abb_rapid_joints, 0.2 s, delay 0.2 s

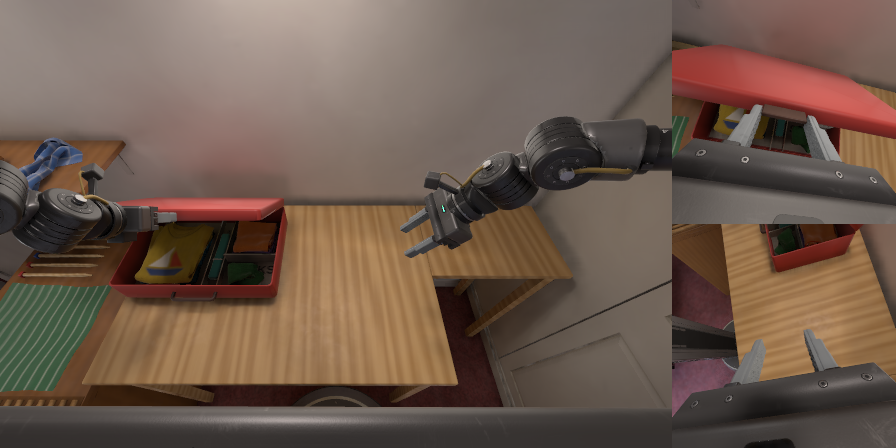R joints 103 47 -118 121 -36 8 -105, 452 -157 300, 0 58 -82, 100 -1 0, 55. L joints 100 74 -111 130 -51 -37 -46, 507 409 308, 66 0 -75, 0 -100 0, 60. Torso joints 832. Base. Head 0 52. Camera 125 0 771, 62 0 -79, 0 -100 0
T_ROB_R: MoveAbsJ [103.0,46.7,-117.9,121.4,-36.0,8.5,-105.5], vmax, fine, tool0;
T_ROB_R: g_MoveTo 54.7;
T_ROB_L: MoveAbsJ [99.8,73.8,-111.1,130.2,-51.1,-37.4,-45.7], vmax, fine, tool0;
T_ROB_L: g_MoveTo 59.9;
Set_torso [832.4];
Set_base [0.0,0.0,0.0];
Set_head [0.1,51.9];

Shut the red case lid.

T_ROB_R: MoveAbsJ [103.0,46.7,-117.9,121.3,-36.0,8.5,-105.5], vmax, fine, tool0;
T_ROB_L: MoveAbsJ [96.0,75.9,-112.0,131.7,-47.2,-39.8,-49.1], vmax, fine, tool0;
T_ROB_L: g_MoveTo 53.9;
